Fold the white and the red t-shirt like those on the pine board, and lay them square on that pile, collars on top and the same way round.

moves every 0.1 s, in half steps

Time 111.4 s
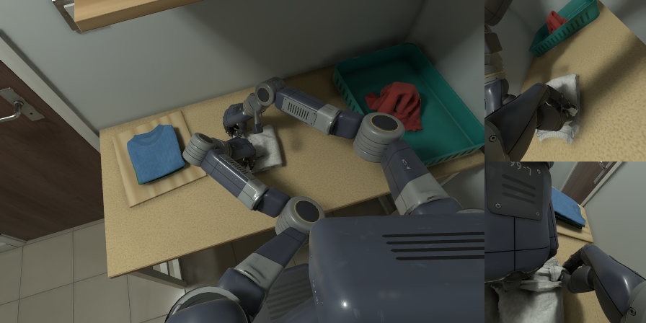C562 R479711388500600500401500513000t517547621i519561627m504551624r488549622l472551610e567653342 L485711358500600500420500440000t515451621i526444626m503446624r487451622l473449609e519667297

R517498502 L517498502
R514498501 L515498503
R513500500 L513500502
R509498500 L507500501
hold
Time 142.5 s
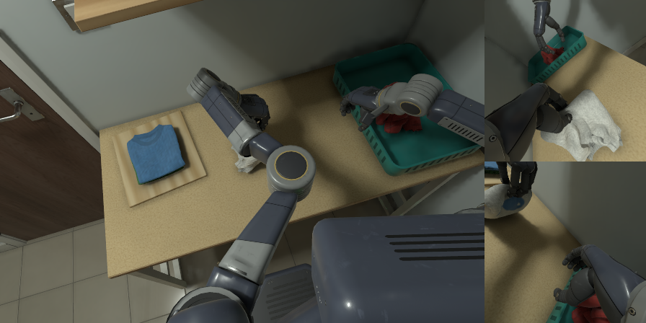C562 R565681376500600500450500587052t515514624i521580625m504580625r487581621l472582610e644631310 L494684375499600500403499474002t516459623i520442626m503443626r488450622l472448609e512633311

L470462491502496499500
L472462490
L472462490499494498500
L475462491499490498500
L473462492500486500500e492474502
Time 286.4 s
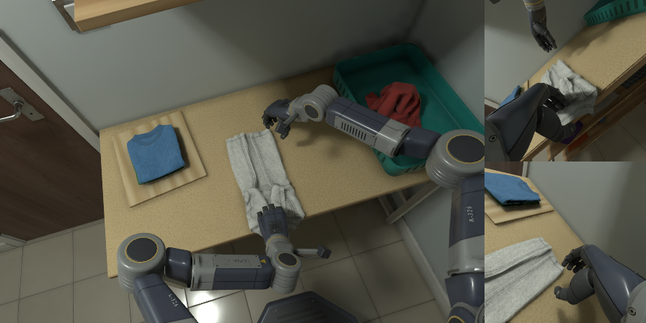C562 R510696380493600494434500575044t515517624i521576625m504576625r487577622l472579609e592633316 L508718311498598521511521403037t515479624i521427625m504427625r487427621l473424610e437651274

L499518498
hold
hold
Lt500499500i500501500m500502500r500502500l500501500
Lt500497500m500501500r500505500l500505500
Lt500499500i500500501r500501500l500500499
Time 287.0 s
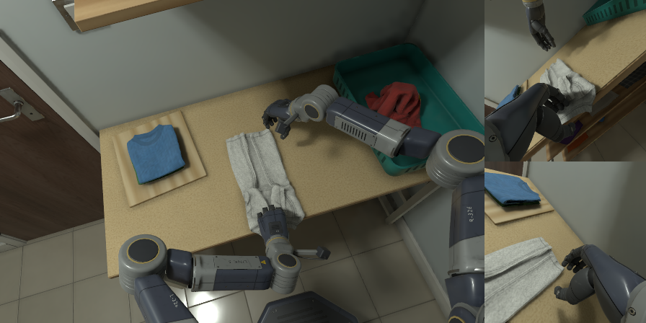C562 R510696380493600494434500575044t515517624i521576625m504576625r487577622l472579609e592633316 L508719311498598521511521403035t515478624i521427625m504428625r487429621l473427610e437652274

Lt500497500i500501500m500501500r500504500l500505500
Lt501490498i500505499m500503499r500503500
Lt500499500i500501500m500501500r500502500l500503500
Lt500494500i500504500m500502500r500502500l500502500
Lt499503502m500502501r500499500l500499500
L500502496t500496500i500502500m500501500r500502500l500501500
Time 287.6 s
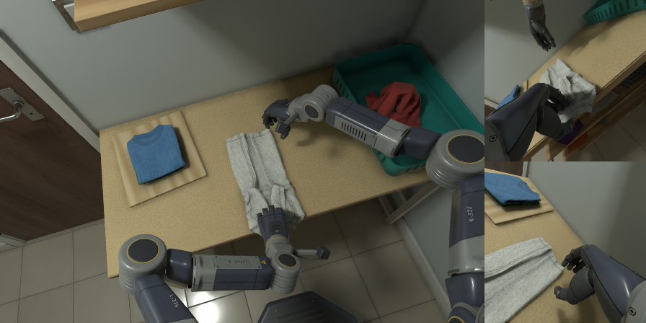C562 R510696380493600494434500575044t515517624i521576625m504576625r487577622l472579609e592633316 L508719311498598521511521403028t515472624i521429625m504430625r487432621l473430609e437652274

Lt501488497i499507499m500504499r500503500l500503500
Lt501486496i499509499m500505499r500504500l500504500
Lt501485496i499511498m500505499
L501500497m500505499r500503500l500503500
L502500495t501493498i500507498m500505499r500503500l500503500
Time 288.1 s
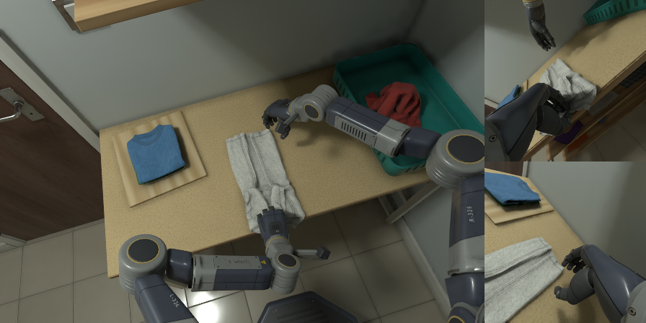C562 R510696380493600494434500575044t515517624i521576625m504576625r487577622l472579609e592633316 L508719311498598521511521403006t516457620i520438624m504435624r487436622l473434609e437652274

L502500495500500500500m500505499r500503500l500503500
Lt500500501i500502500r500503500l500503500
Lt499502501m500502500r500503500
Lm500502500l500502500
Lt500497499i500503500m500504500r500502500l500502500
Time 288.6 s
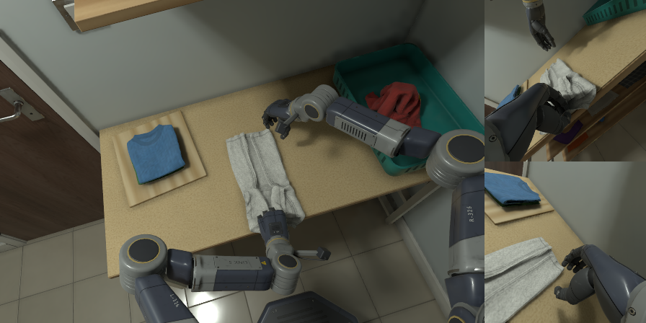C562 R510696380493600494434500575044t515517624i521576625m504576625r487577622l472579609e592633316 L508719311498598521511521403001t516455620i520441624m504438624r487441622l473439609e437652274

Lt501495498i500504499
L500502496t501493498i500505499m500505499
Lt501493497i500506498r500502500l500501500
Lm500505498l500501500
L502502495t501493497
Ll500501500
hold
L500502496i500507498m500503500r500501500l500501500
hold
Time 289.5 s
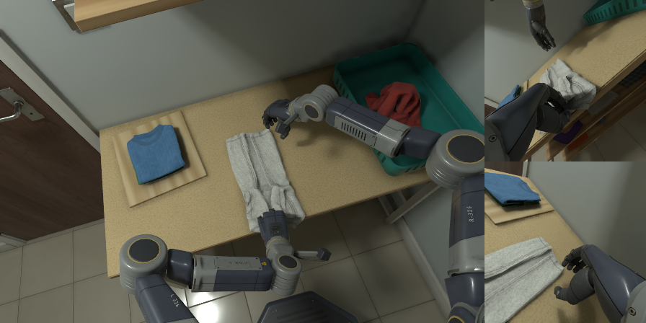C562 R510696380493600494434500575044t515517624i521576625m504576625r487577622l472579609e592633316 L508719310498598521511522403000t516453620i521441624m504442624r487443622l473441609e437652274

hold
Lt501493498i500507498m501504499l500501500
Lr500501500
hold
Lt500492497i499508498l500501500
Lm500505499r500501500
Li499509497l500501500
Lt501491496r500501500l500501500
L500504496i500509497r500501500l500501500
L502504495
L502504492m500505498
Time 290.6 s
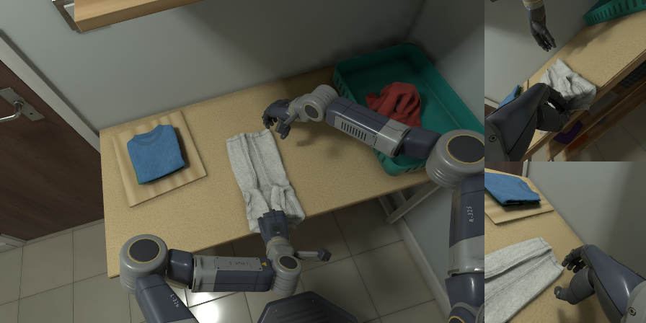C562 R510696380493600494434500575044t515517624i521576625m504576625r487577622l472579609e592633316 L508719310497598522511522403000t516453621i521441625m504442625r487446622l473444609e437652274

L502504487
L503502485
L503502485
L504502486
L504502486
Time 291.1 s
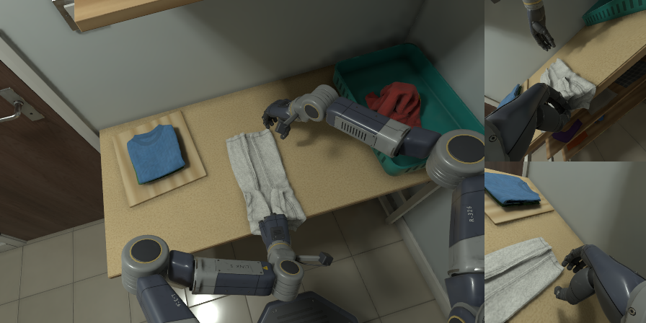C562 R510696380493600494434500575044t515517624i521576625m504576625r487577622l472579609e593633316 L509719307498598521511521403000t516453621i521441625m504444624r487446622l473444609e438653274

L501502490l500501500
L501500493i499509497r500501500
hold
hold
hold
L502498495
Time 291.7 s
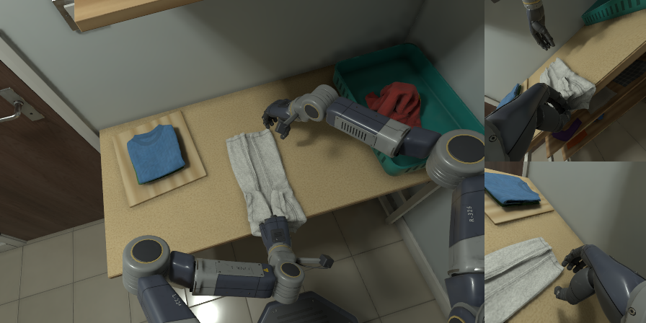C562 R510696380493600494434500575044t515517624i521576625m504576625r487577622l472579609e592633316 L509719306498598521511521403000t516453621i521442625m504444624r487447622l473445609e438654274

L503496489e505496504
L504498486t501490496
L504498486
L504498486
L502498487
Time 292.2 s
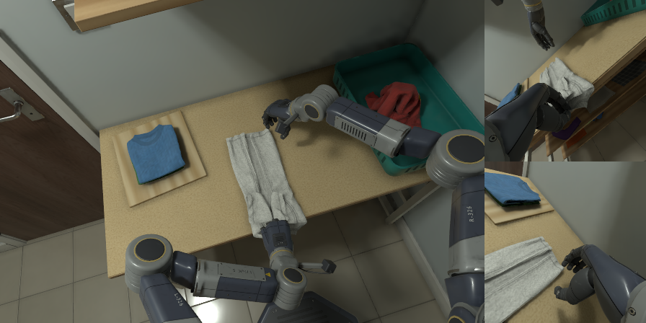C562 R510696380493600494434500575044t515517624i521576625m504576625r487577622l472579609e592633316 L510719303498598521511521403000t516453621i521441625m504444624r487447622l473445609e439654274

Li499510497m500504499
hold
hold
Lt501489495i500510496r500501500l500501500
L501498497
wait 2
L502500495t500494498i499508498m501503499r500499500l500499500
Lt499505501i500502499m500498500r500495500l500494500
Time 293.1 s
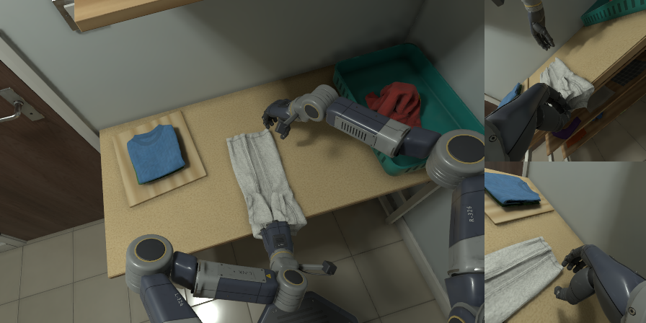C562 R510696380493600494434500575044t515517624i521576625m504576625r487577622l472579609e592633316 L510719303498598521511521403000t516453621i521442625m504445624r487448622l473446609e439655274

L502498492t499512503i500499500m500496501r500492500l499492500
L502498492t499514503i500497500m500495501r500493500l500494500
L501498493t499514502i500494500m500494500r500493500l500494500
L501498493t500507501i500496500m500496500r500496500
L502496492t500505500i500495500m500495500r500495500l500494500
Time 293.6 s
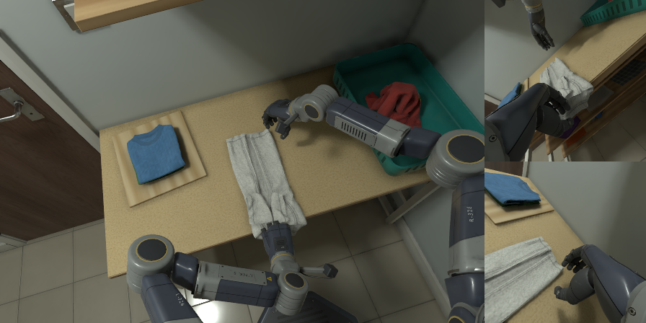C562 R510696380493600494434500575044t515517624i521576625m504576625r487577622l472579609e592633316 L511719301498598521511521403016t515469624i521438625m504438625r487438622l473436609e440656274

L502496492t500503500
L501494490498500501500t500505500i500495500m500495500r500495500l500494500
L501488490497502499500t500503500i500497500l500497500
L499470489495504498500t500505500i500495500m500495500r500495500l500495500e488474500
L496454489493504499500i500497500l500497500
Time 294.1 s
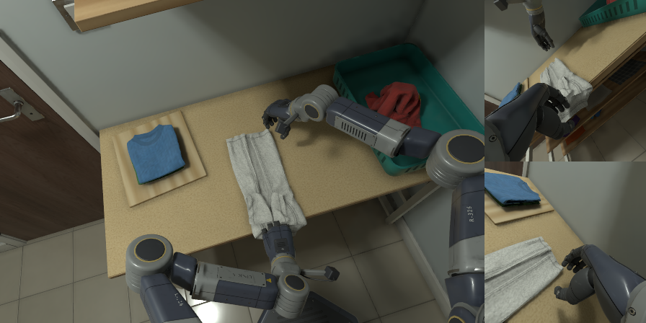C562 R510696380493600494434500575044t515517624i521576625m504576625r487577622l472579609e592633316 L511715299498598518510519402027t515474624i521432625m504432625r487431622l472430609e439653274

L495448491493504499500t500506500i500495500m500495500r500495500l500495500
L493452495493504499500t500504500i500497500
L486458503494506501500i500497500m500497500r500497500l500497500
L480466513494508501500t500502500i500498500m500498500r500498500l500498500e463460479
L472468524493506499500e459458470
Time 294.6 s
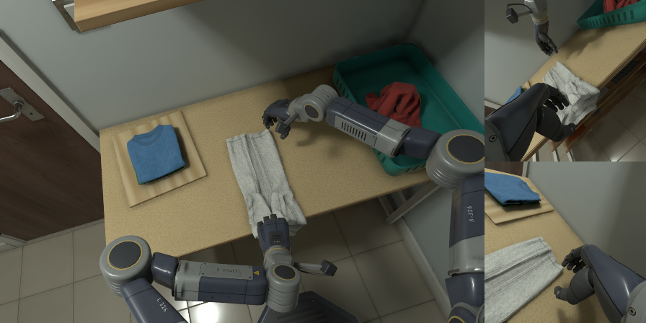C562 R510696380493600494434500575044t515517624i521576625m504576625r487577622l472579609e592633316 L508703299499599512505512401038t514479624i521427625m504427625r487426622l473424609e432644271

L466468534493506499500i500499500m500499500r500499500l500499500e455456463
L463470545496508500500i500499500m500499500l500499500e458456461
L461472553496508500500t501501500i500499500m500499500r500499500l500499500
L458476557496508500500
L457478562496508500500t500502500i500499500m500499500r500499500l500499500
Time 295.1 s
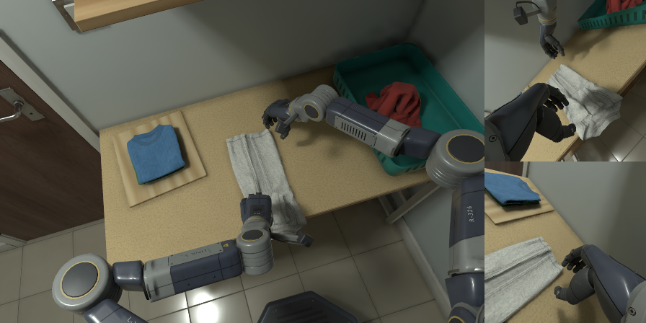C562 R510696380493600494434500575044t515517624i521576625m504576625r487577622l472579609e592633316 L497695312499600506498506400040t515481624i521425625m504425625r487425622l473423609e421634261

L459480563495506498500e487472480
L462482564495506498500i500499500m500499500r500499500l500499500
L467488561496508500500t500501500
L472494558496506500500
R500498500 L478496555497504499500
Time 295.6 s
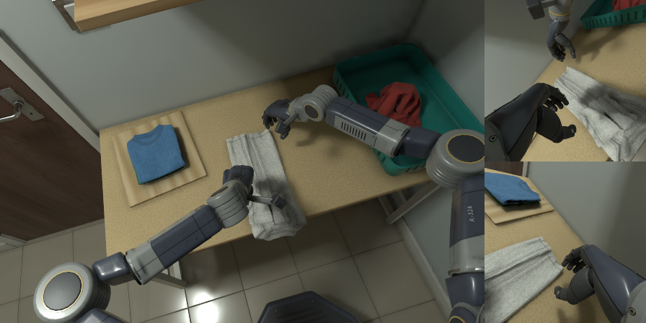C562 R510696380493600494434500575044t515517624i521576625m504576625r487577622l472579609e592633316 L488692328500600501491501400043t515482624i521424625m504424625r487424622l473422609e420629259

L480500554499504498500
R499500498 L481502553501504497500e509504513
R498502501502502499500 L481502553
R497502504 L481502553502502499500
R497502504 L482504555501504497500
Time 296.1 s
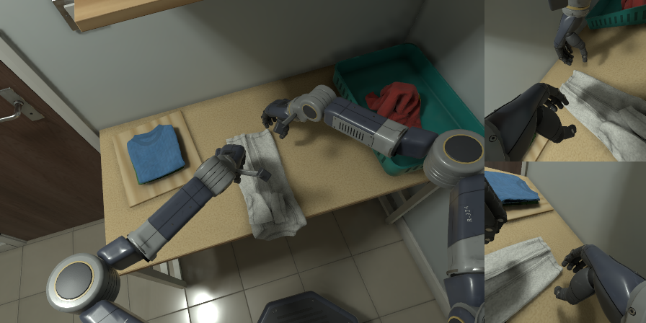C562 R510697381494600495435500576044t515517624i521576625m504576625r487577622l472579609e591633316 L481692346502600500488500401043t515482624i521424625m504424625r487424622l473422609e422631263

R496502502500502500500 L480506556501504497500
R495502503 L482506555e524516528
R494504506 L482510555499502498500e527514529
R494506506 L481512558501504497500e531522531
R495506507502502499500 L481514558501504497500e531524528
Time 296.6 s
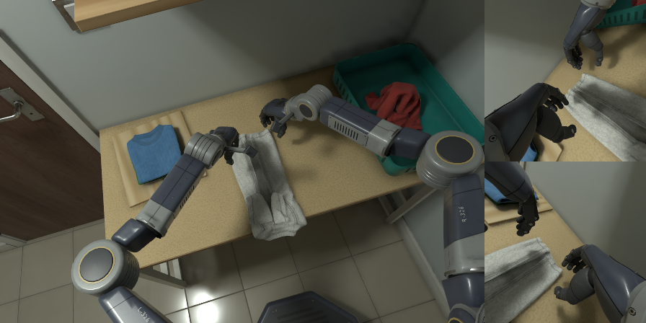C562 R508698383494600495435500576044t515517624i521576625m504576625r487577622l472579609e588635316 L477695361504600499485499401043t515482624i521424625m504424625r487424622l473422609e429636269

R494504506 L483514557501502497500
R494504506 L486514553502502499500
R496502505 L488516545502502499500
R496502502 L490514533
R498500501500502500500 L494510522
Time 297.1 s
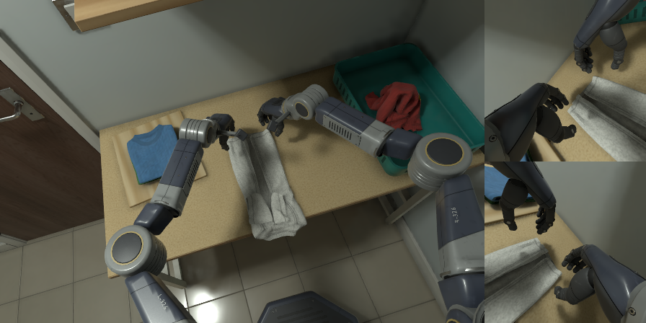C562 R506700386494600496436500577044t515517624i521576625m504576625r487577622l472579609e585637316 L472700376507600499482500402043t515482624i521424625m504424625r487424622l473422609e439642277

L497502511502500499500
hold
R501498497 L501498497500500500500
hold
hold
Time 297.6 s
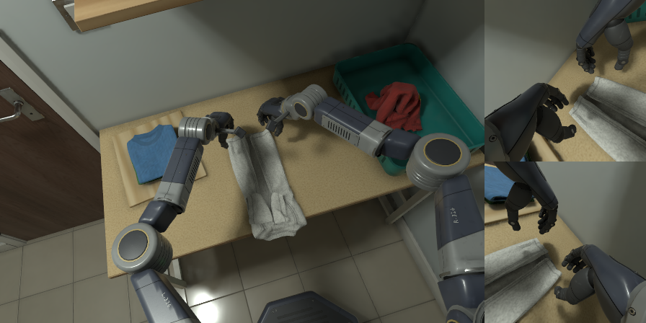C562 R506700386494600496437500577044t515517624i521576625m504576625r487577622l472579609e584637316 L472700378507600499482500402043t515482624i521424625m504424625r487424622l473422609e440643278

hold
hold
L502498495
hold
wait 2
R496504500 L502504504
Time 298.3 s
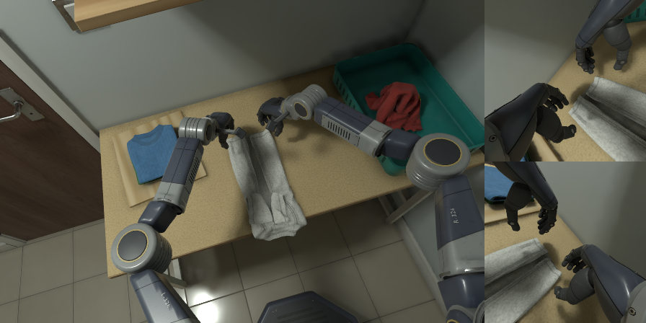C562 R506700386494600496437500577044t515517624i521576625m504576625r487577622l472579609e584637316 L472700378507600499482500402043t515482624i521424625m504424625r487424622l473422609e440643278

R490512503500502500500 L504512511500498500500
R482524505499504498500 L507524517498496501500
R481532508499506498500 L509532520498494501500
R482540505499508498500 L507540517500492500500
R489546504500508500500 L504546511500492500500
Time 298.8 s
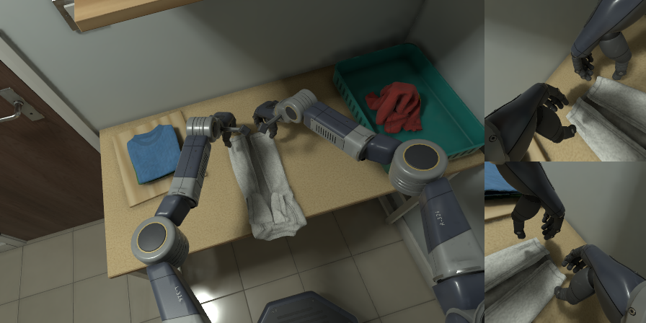C562 R502708388495600495440501580044t515517624i521576625m504576625r487577622l472579609e576642316 L473708383507600498486499401043t515482624i521424625m504424625r487424622l473422609e448647282

R495544498500504500500 L503544505
R501540497 L504540498
R501530497 L502530495
R501520497 L500520496
R500508496 L501508497
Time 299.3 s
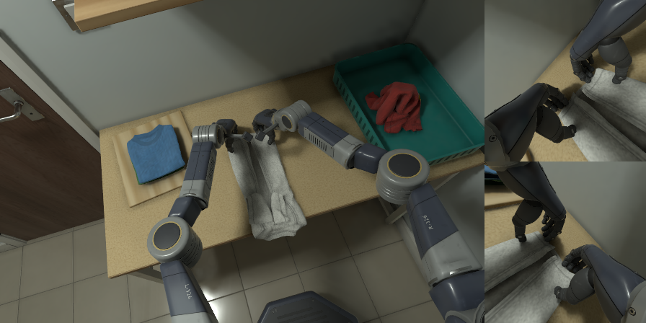C562 R501718389495600495442502581045t515517624i521576625m504576625r487577622l472579609e571648314 L474718384507600498488499401043t515483624i521425625m504424625r487424622l473422609e453652283

R502502495 L500502496
hold
Ri499500500 L500502496498498501500
Rt501503500i499498500m500498500r500498500l500498500 Lt500499500r500503500l500502500
Rt501509499i500496500r500495500l500495500 Lt501492499i500502500m500502499r500506500l500506500
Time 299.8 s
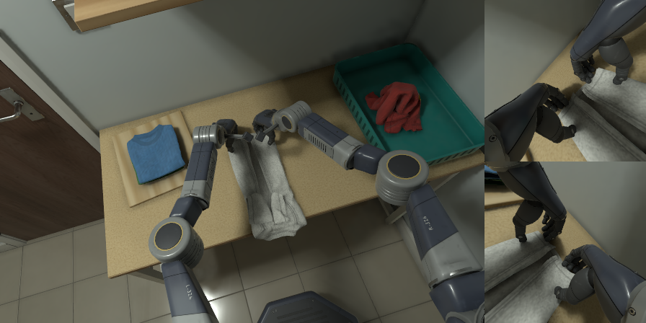C562 R501718388495600495442501581044t515517624i521576625m504576625r487577622l472578609e571648314 L474718384507600498489499401043t515483624i521425625m504424625r487424622l473422609e454652283

Rt502517497i500492499m500496499 Lt501486498i500506499m500504499
Rt502524495i500489498m500495499r500496500l500496500 Lt501482496i500509499m500505499
Rt502521495i500489498m500493499r500496500l500497500 Lt501485497i499510499m500505500r500502500l500502500
Rt501513497r500495500l500496500 L501502493t501489498i499509499m500505500r500503500l500503500
R503500494t500501500i500497500m500495500r500494500l500495500 Lt500497500i500505500r500504500l500504500
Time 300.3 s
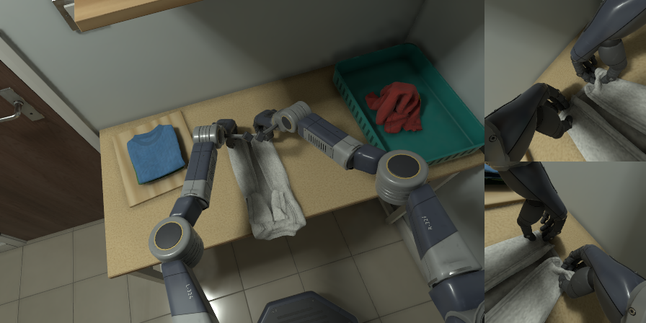C562 R501718389495600495442501581010t517541620i521563623m504570624r487569622l472572609e571648314 L474718384507600498489499401016t516463621i521433624m504430625r487431622l473429609e454652283

Rt499495502i500500501r500495500l500494500 Lt499502501m500503500r500505500l500505500
Rt499493503i500501501r500496500 Lt499505502m500503500r500505500l500505500
Rt499493503i500502501m500498501r500497500l500497500 Lt499506502i500501500m500502500r500504500l500504500
Rt499494502r500499500 Lr500502500l500502500
Rt499492502i500503501m500500501r500502500l500502500 L501502493t500506501i500499500m500499500r500498500l500498500
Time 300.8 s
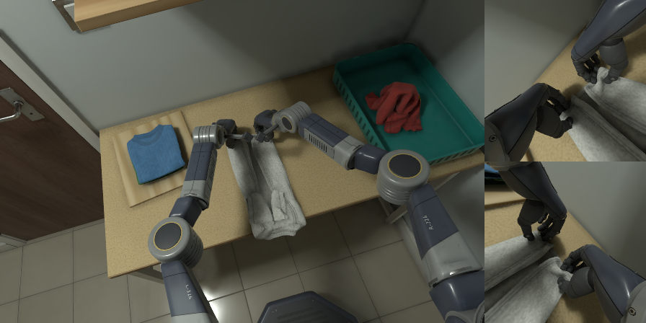C562 R501718388495600495442501581016t516535623i521564624m504568625r487563622l472566609e572648314 L473718384507600498489499401018t515467623i521434625m504433625r487437622l472435609e454652283

Rt499490502i500505501m500501500r500506500l500506500 Lt500508502i500497501m500498501r500494500l500494500
Rt499490502m500502500r500506500l500506500 Lt500508502i500497501m500497501r500493500l500493500
Rt499490501i500504500 Lt500506501i500496501
Rt499491501i500503500 Lt500504500m500498500
Rt499491501 L502502495t500504500i500496501
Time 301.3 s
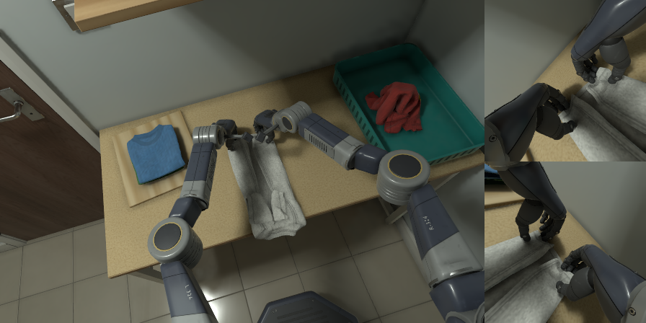C562 R501718388495600495442501581028t515527624i521569625m504569625r487570622l472572609e572648314 L473718384507600498489499401028t515475624i521433625m504430626r487430622l473428609e453652283

Li500496501
Rt500501500i500499500r500495500l500495500 Lt500496499i500499500m500501499r500507500l500506500
Rt501510498i500495499m500498499 L502502495t500490498i500503499m500503499
Rt502519495i500491498m500495499 Lt501483496i500506498m500504499
R503502496t502522494i500490498 Lt501481495i500509498m500505499
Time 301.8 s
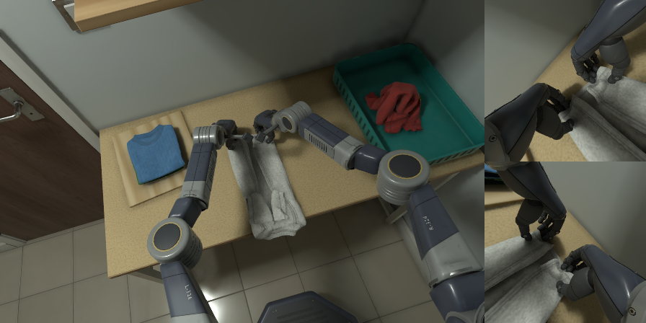C562 R501718388495600495442502581020t516532623i521566624m504568624r487565622l472567609e572648314 L474718384507600498489499401020t515468623i521434624m504432624r487436622l472433610e453652283

Rt502520493i500490498m500494499r500499500
R502500495t501513495i499492498m500494499r500498500l501498500 L501500493i500506499m500504499r500501500l500502500
Rt500506498i499494499r500496500l501497500 Lm500504500r500502500l500503500
Rt500501501i500497500l500496500 Lt500501501i500502500m500503500l500503500
Rt500497502i500498500m500498500r500497500l500497500 Lt500504502i500500501m500501501r500502500l500503500
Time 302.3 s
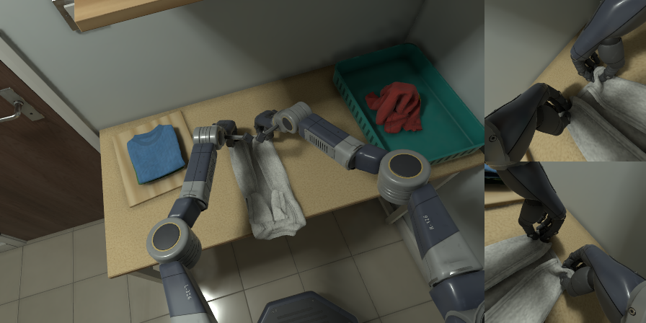C562 R501718388495600495442501581002t516545620i520560624m504563624r487562622l473564609e572648315 L474718383507600498489499401002t516456619i521441623m504437624r487438622l472436609e453652283

Rm500498500r500497500l500497500 Lt500500501i500502500m500502500r500502500
Rt499497502i500499500 Lt500500501r500503500l500502500
R503500494t500503499i500497499m500496499l500498500 L499500494t501493498i499505499m500504499l500502500
Rt500507497i500495498m500495499 Lt501493497m500504499r500502500
Rt502515493i500490496m500493498r500499500l500499500 Lt501492497i499506498m500504499r500502500l500502500
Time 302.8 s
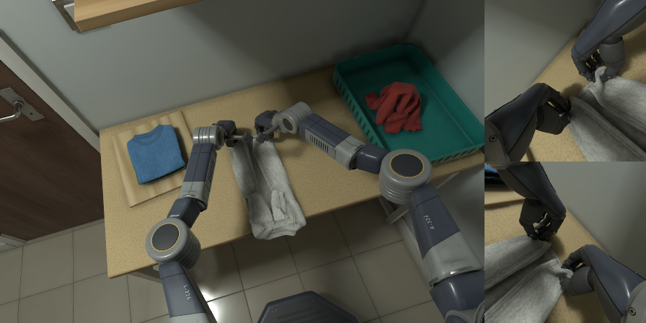C562 R501718388495600495442501581002t516544621i521559624m504562624r487559622l472560609e573648315 L473718383507600498489499401000t516456621i520442624m504440624r487442622l472440609e452652283

Rt502518491i499488496m500492498l500499500 L502500495t501492497m500503499l500502500
Rt503521489i499486495m500492497 Li500507498
Rt503522488r500499500 Lm500502500r500501500
R504500495t503523488i500484494m501492497r500498500l500499500 Lt501492497l500501500
L501500493i500508498m500502500r500501500
